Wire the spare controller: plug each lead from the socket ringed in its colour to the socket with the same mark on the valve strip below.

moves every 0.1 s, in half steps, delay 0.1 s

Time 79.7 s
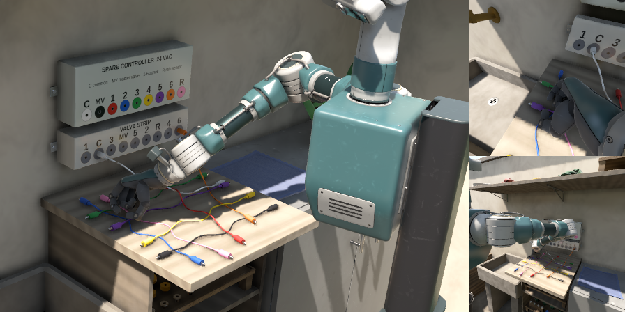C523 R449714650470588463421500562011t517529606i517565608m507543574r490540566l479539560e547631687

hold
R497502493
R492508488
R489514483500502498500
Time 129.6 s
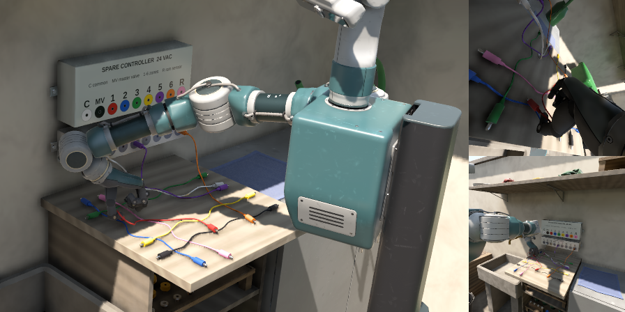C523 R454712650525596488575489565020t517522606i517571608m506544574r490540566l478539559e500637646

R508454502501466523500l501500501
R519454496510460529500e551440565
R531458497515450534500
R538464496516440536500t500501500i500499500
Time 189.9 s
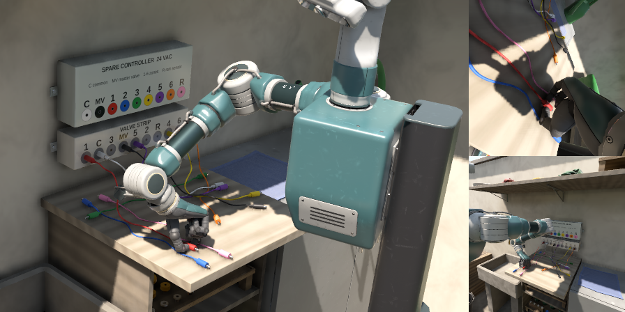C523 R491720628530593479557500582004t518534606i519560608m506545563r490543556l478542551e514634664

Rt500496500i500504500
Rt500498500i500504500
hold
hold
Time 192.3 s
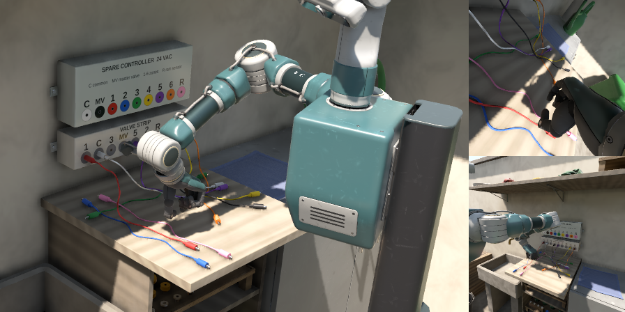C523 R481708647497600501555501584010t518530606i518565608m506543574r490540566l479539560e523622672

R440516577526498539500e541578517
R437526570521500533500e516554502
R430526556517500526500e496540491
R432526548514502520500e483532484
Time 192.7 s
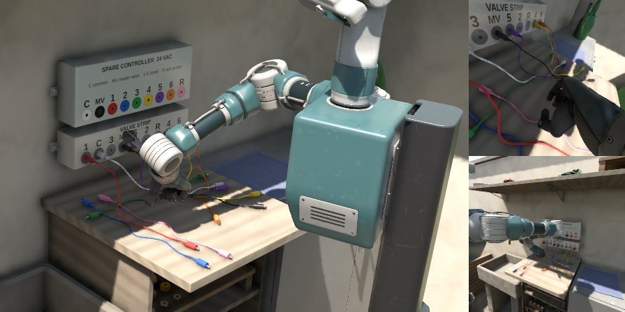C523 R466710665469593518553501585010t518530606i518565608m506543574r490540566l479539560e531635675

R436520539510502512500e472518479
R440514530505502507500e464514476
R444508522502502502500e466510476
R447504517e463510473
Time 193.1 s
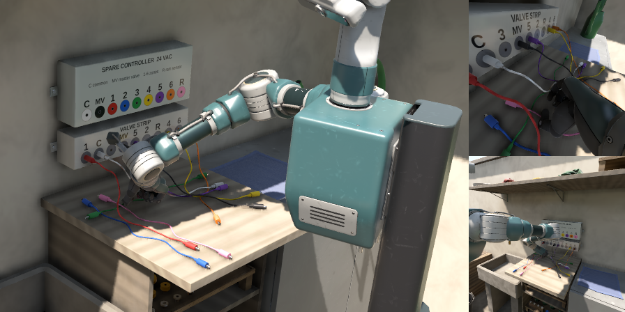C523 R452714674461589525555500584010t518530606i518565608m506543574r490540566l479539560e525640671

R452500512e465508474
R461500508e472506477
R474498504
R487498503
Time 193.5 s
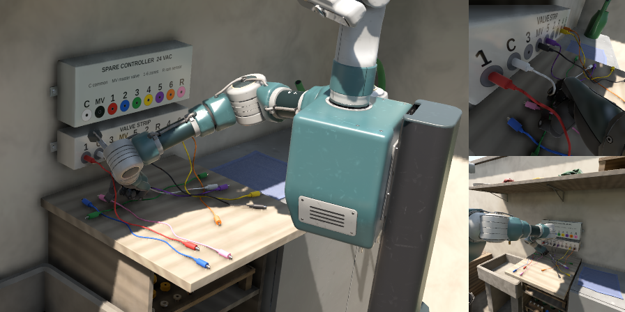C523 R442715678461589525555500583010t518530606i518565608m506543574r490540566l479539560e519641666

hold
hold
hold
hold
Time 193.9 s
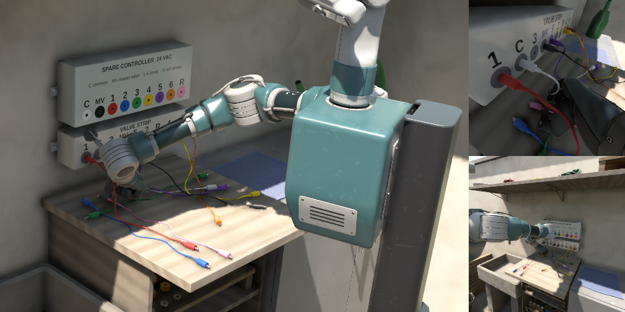C523 R440715679461589525555500583010t518530606i518565608m506543574r490540566l479539560e518641665

hold
R496502499502504500500
R489506502502506500500
R483512504502506500500
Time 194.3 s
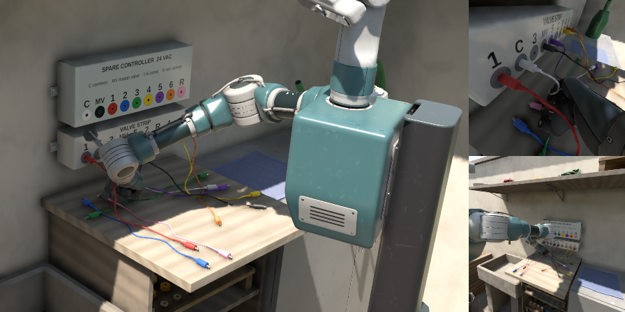C523 R440716679461588526556500583010t518530606i518565608m506543574r490540566l479539560e517642665

R482516506502506500500
R487520503500506500500
R494518501
R500512500t500502500i500497499m500500499
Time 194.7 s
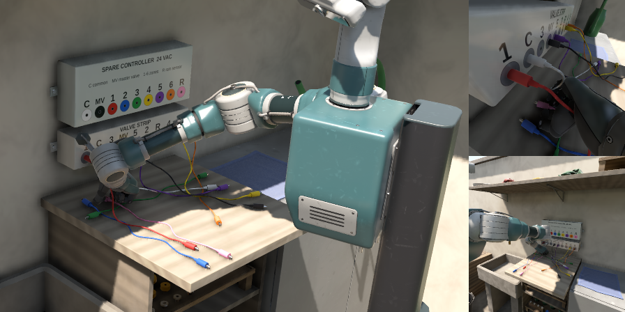C523 R436719680463588528560500580010t518530606i518565608m506543574r490540566l479539560e513645660

R502508498t500501501i500498500m499500500
Rt500502500i500498499
Rt500504498i501496498m500500498r500500498l500501498
Rt500506498i501494498m501500497r500500497l501500497
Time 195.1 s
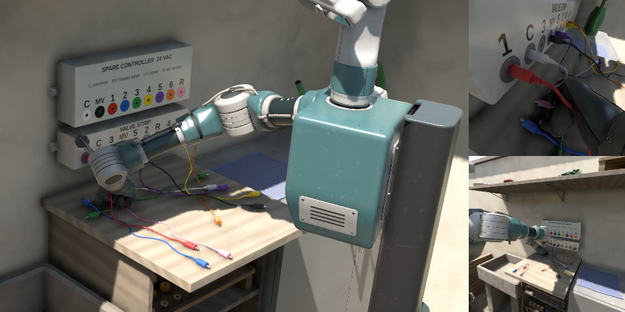C523 R436721680462588528560500580008t518531606i518563608m506543574r490540566l479539560e513646659

Rm501500497l501500497
R501504496t500504499m500500497r500500497l500500497
Rt500504499i500497499m500500497r500500497
Rt500504499i500496499m500500497l500500498
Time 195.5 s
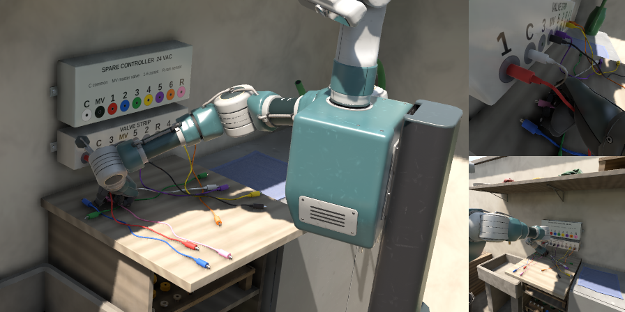C523 R436721681463588528560500580002t518535605i519559606m507543570r490540563l479539556e513646659

Rt500504499m500500497r500500497l500501498
Rt500504499i501495499m500500497l500501498
Rm500500497r500500497l500501498
hold
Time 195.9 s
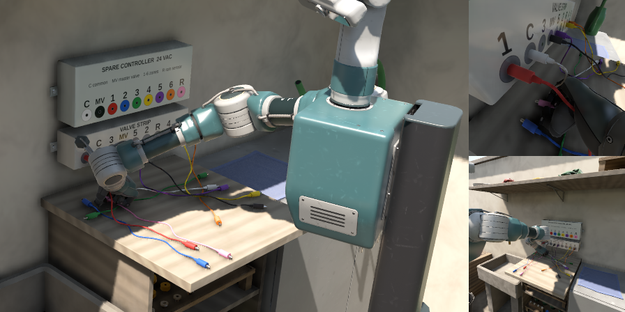C523 R436721681463588528560500580001t518535605i518559607m507543566r491540560l479540553e513646659

Rt500505498m500501498r499501498l500501498
hold
Rt500507497i501493497r500502499
R506500493t501513494i502488494m500500501r500502500l500500501
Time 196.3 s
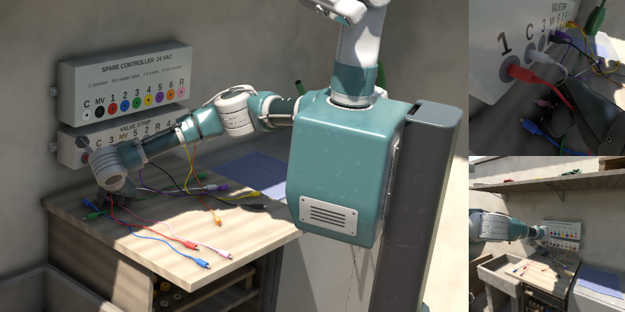C523 R436721681463588529560500580001t518536605i519559607m507544563r490541557l478541551e513646659

R510496490t502518490i503483490
R524484485500498500500m500501500r500501499
R539472482502496500500t501517491i503484491m500501499l500501499e527478533
R553464483502494502500t501512494i502488494m500501498r500501498e541472544
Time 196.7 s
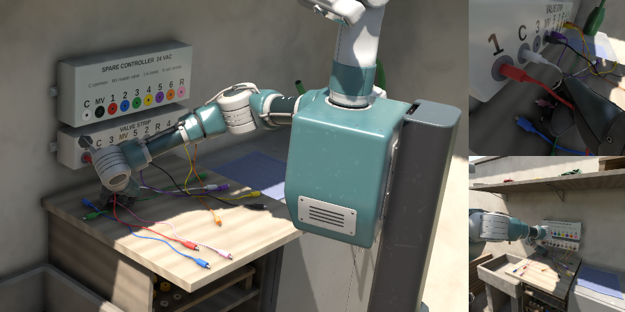C523 R439719679462588528559500581000t518536605i519559607m507545564r490543557l478541552e515645661

R559462485500492500500e549470546
R560450487498490500500t501514492i502486492e550466544
R556436488500490500500t502516491i502484491
R549422499500492500500t502518489i502483489
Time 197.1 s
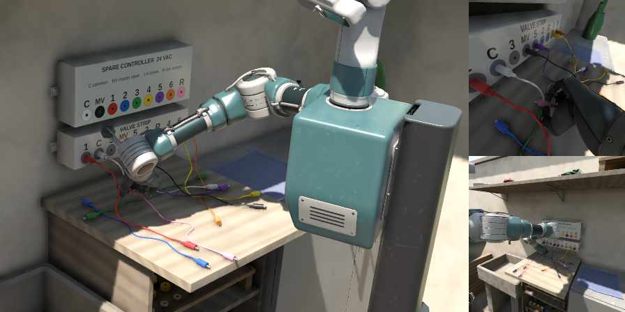C523 R451709676460588526554500584001t518536606i520559607m507545562r490544555l478542551e525638671

R541414509500494498500t502519488i503482488m500500501
R531412519500496498500e545456527
R521418525e540456521
R514438522e531468515
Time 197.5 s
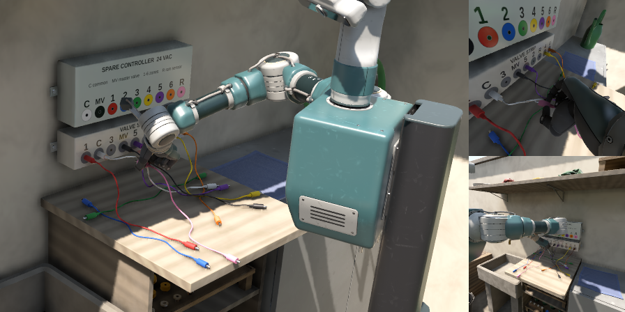C523 R459692679459588524550500586001t518536606i519558608m507545563r490544555l478542551e536629679

R510464512t502515491i502485491m500500499e519482508
R503484503t501511494i501489494l500500499
Rt501509496i501491496
Rl501500500
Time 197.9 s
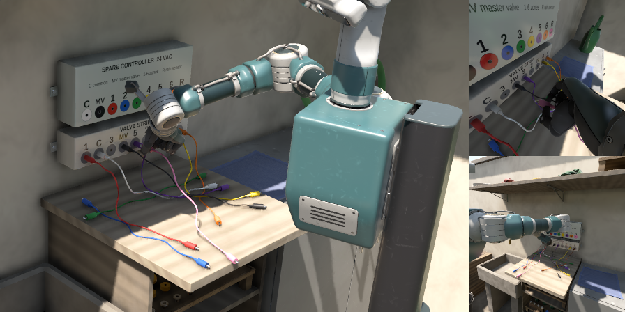C523 R460685682459588524550500586001t518536606i518558608m507545562r490544555l478542550e540625681

hold
R502498498
hold
hold
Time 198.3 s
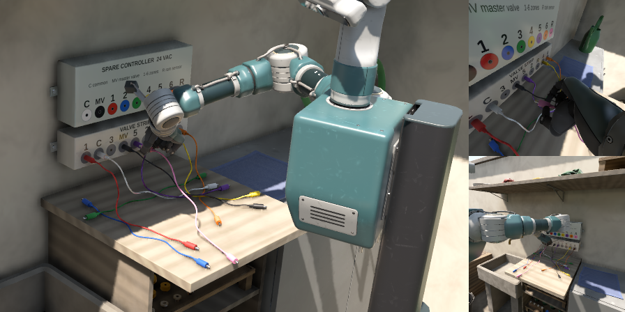C523 R460685682459588524550500586001t518536606i519559608m507545562r490544555l478542550e540625681

hold
R505498505
R512498519500502500500
R525498545500504500500
R534500567500506500500
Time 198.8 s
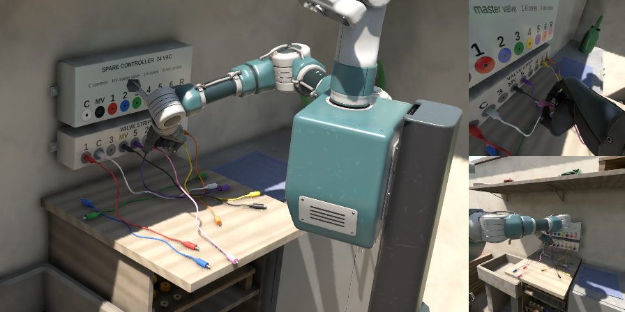C523 R462685685460588525551500586001t518536606i519559608m507545562r490544555l478542550e542624681

R539502583500510500500
R538506586500510500500e546496513
R530514585500510500500
R521522581502512500500
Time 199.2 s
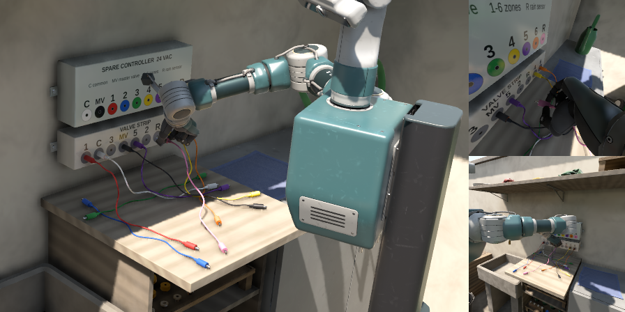C523 R470686704461588527557500582001t518536606i519559608m507545562r490544555l478542550e552624684

R511528570505512497500t501510494i501490494m500500501
R503528560510512492500
R493524541515510487500t501512493i502488493r500500501
R488518526520510486500t502514492i503487492
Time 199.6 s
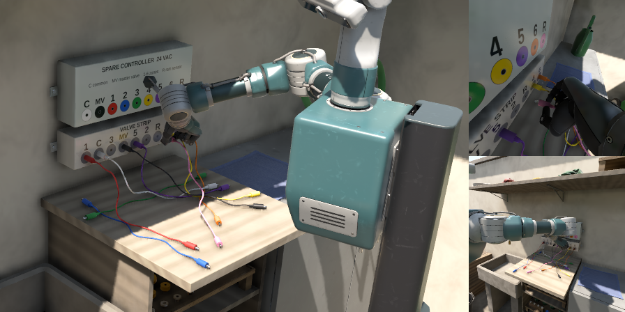C523 R472692719468588534564494577001t518536606i518558608m507545563r490544555l478542550e552627684

R487510513517506487500t502516491i503485491e450504485
R493504505512504492500t501512494i502489494m500500499r499500499e470500489
R498498500505502497500t501509496i502491496
hold
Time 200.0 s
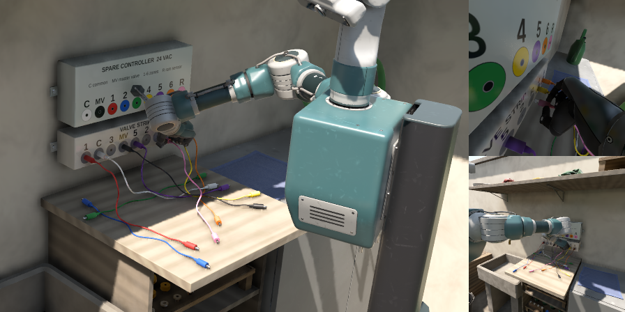C523 R469694722476587544566481573001t518536606i518558608m507545562r490544556l478542550e542628681

Ri502491495
Rt501509495
hold
hold
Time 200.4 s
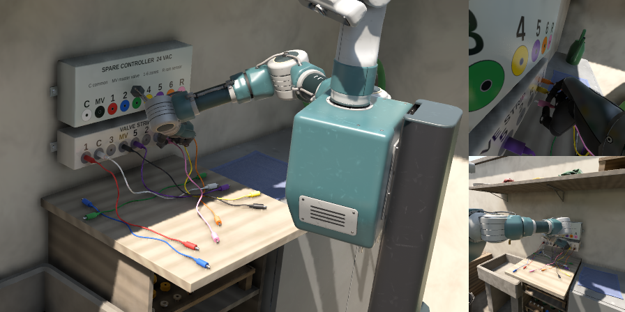C523 R470694722476587544566481573001t518536606i519559608m507545562r489543555l478542550e542629681

R498498498500502500500
R496498499500504500500
R494496499500506498500
R494496501500506498500
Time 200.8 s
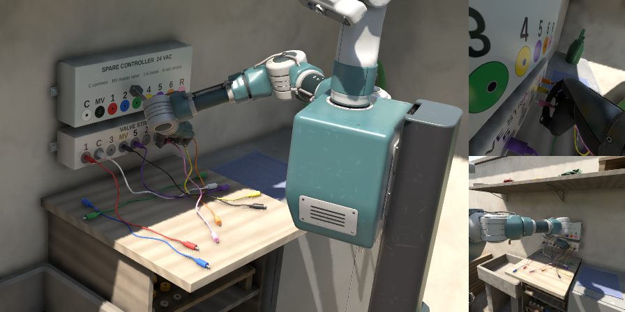C523 R469694722477587544567481572001t518536606i519559608m507545562r489543555l478542550e541629681

R494496501500506498500
R493498503
R495498503
R496498501502498502500
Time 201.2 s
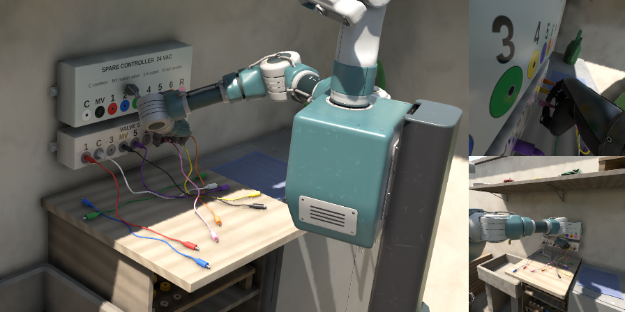C523 R468694723480587545569480569001t518536606i519559608m507545562r489543555l478542550e538629679

R496498501503498505500t501511494i502489494m500500501
R496498501503498505500t501513493i502488493
R496498501503500503500t502515491i502486491
R494498501503500503500t503517490i503484490
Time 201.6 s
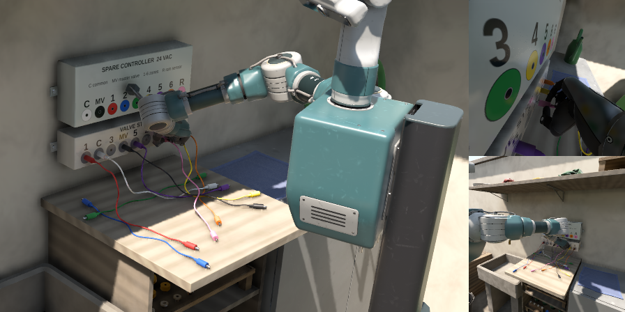C523 R467694724477586546569481570001t517536606i519559608m507545563r489543555l478542550e538630680

R494498501t503518488i503482488
Rt504520487i504480487
hold
hold
R496498501t504521486i504480486
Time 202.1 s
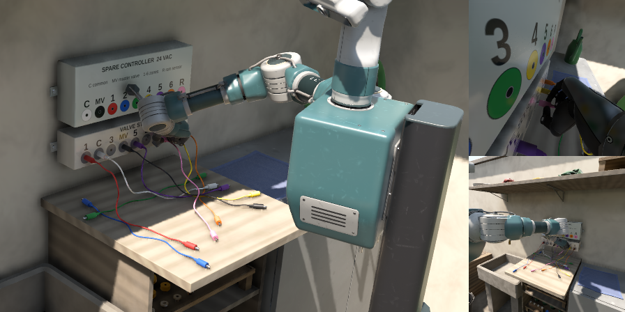C523 R467694724477585547569481569000t517537606i518559608m507545563r489543555l478542550e538630679

R493498503
R491498502
R489496502i504479486
R489496504
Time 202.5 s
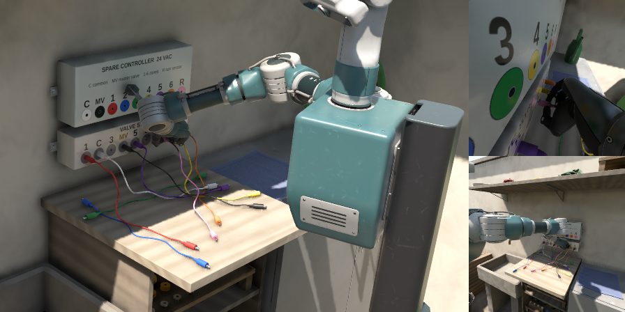C523 R467694724477585547570481569000t516537605i519559608m507545563r489543555l478542550e537630679

R488496506
R487498505
R486498507
R484498509
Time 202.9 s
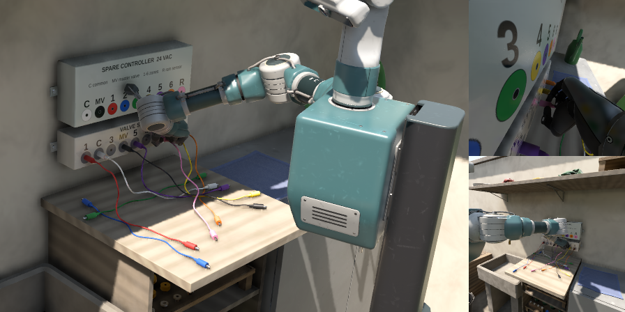C523 R466694725477585547570481569000t515537605i518559608m507545563r489543555l478542550e537630679

R484498509
R484498507
hold
hold
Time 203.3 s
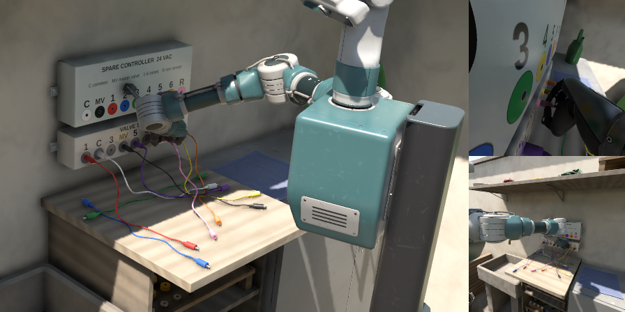C523 R465694725477585547570481569000t515537605i518559608m507545563r489543555l478542550e536631678

R491498504t505517490i504483489
R493498503t502507497i502493497
R494498501t500499500i500500501
Ri500501500
R498498498t500498500i499501500
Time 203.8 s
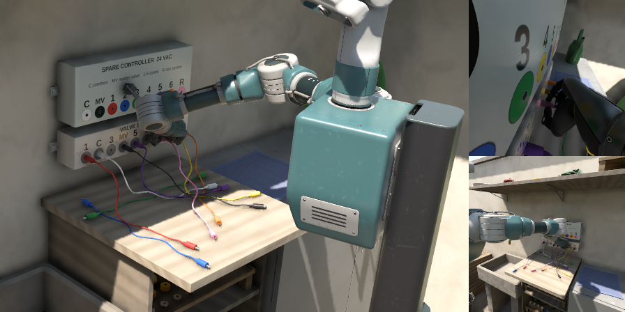C523 R465694726476585547570481569002t514536605i518560609m507545563r489543555l478542550e536631679

R506496491t501497500i500501499
R515486481495500505500t500495501i500502499
R519478469492498508500t500498500
R517466451488486510500t501497501i500503500m500499504r500498504l500498503
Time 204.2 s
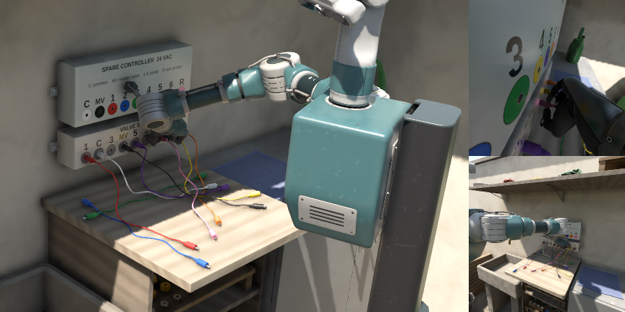C523 R465693724474586545570484570007t515532606i518563608m507545563r489543555l478542550e538630680

R510460428486474509500t502497500m500498507r500499503l500499503e555470521
R494456408484460509500i500501500m500498507r500498506l501498506
R479460393487450505500t501498500m500500506r500499504l501499503
R463468389489444502500m500500504r500500504
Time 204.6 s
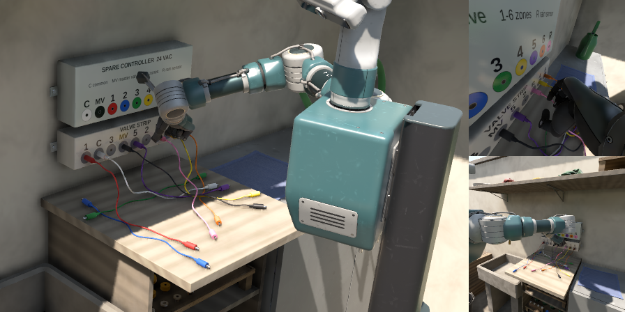C523 R466685707461587528553496585010t517530606i518565608m507543570r490541561l478540555e549624684

R451480389494442501500m500500503r500500502l500500502e504488501
R441490390496440499500r500500502e486490497
R436496391498438500500r500500502e480496496
R434500395500438500500r500500502l501500502e477502495
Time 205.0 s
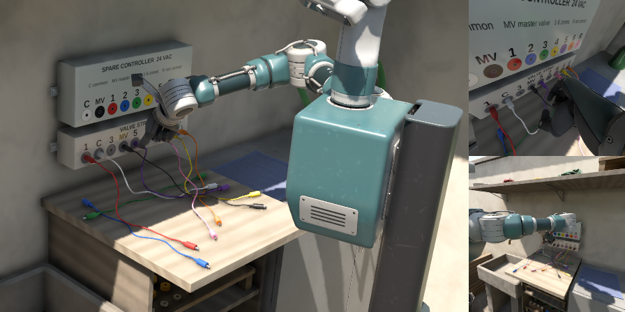C523 R454681683453588506512500599011t517529606i518565608m507543574r490541564l478540558e550622684

R433502397500438502500e469500491
R434512403500440502500r500499501e463506490
R434526411500442500500e458510486
R434546421498446500500
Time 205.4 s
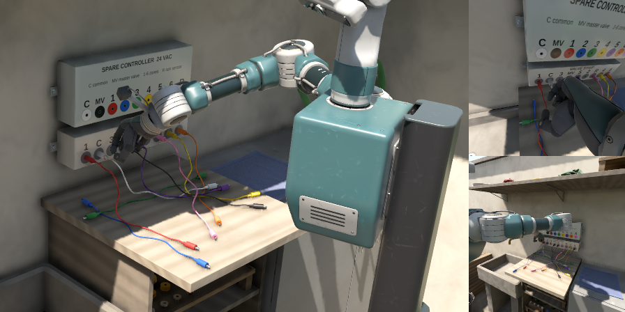C523 R440683661455588485467499595011t517529606i518565608m507543574r490541566l479539559e543622682

R433562434498450502500t501500500
R442572448500456502500e454534477
R455576465500462502500e462534479
R476578490500474500500e480532487
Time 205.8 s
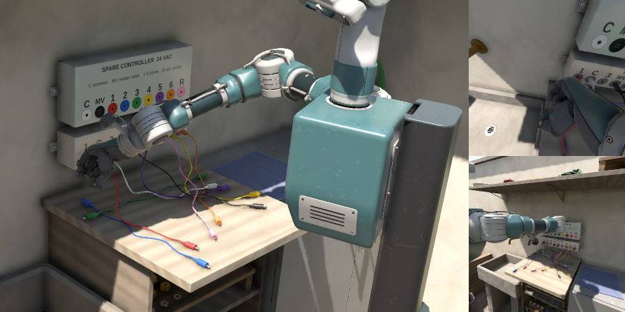C523 R427696647464588470436500577011t518529606i518565608m507543574r490540566l479539559e533628677

R497578514500484500500e494540492
R513562532500492502500e514528503
R522546538500496502500
R529528537
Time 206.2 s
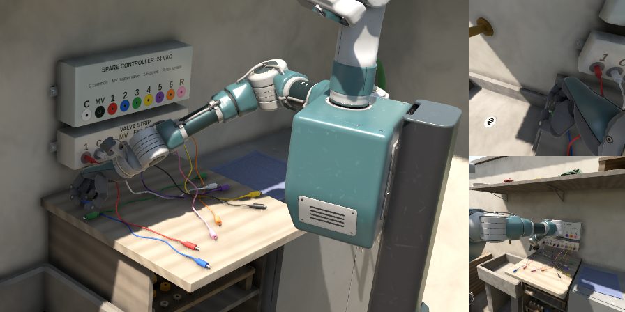C523 R426711651467588466428500569011t518529606i518565608m507543574r490540566l479539559e531634676

R529516535
R521508523
R511504513
R505500505
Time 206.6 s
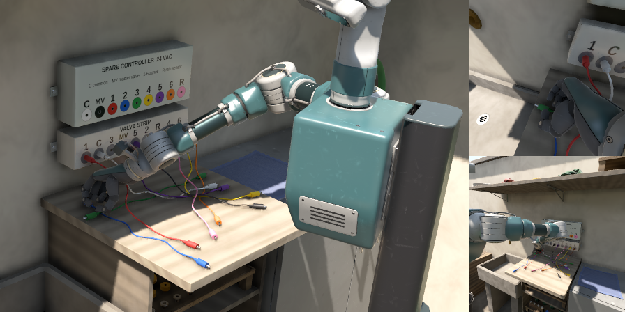C523 R431715657467588466428500569011t518529606i518565608m507543574r490540566l479539559e537636678

R502500500
hold
hold
R499508496
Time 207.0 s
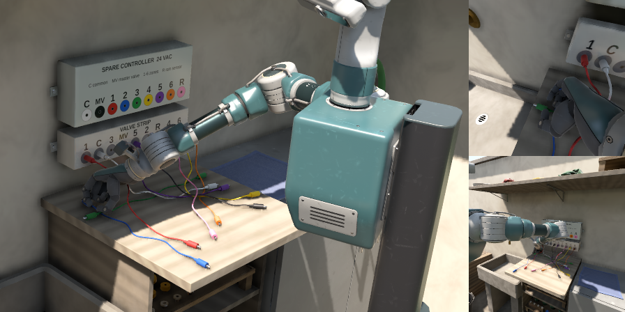C523 R431715658467588466428500569011t518529606i518565608m507543574r490540566l479539559e537636679

R497516493500498500500
R495524493
R497526495t500502500i500498500
R499520496502500500500i500498499
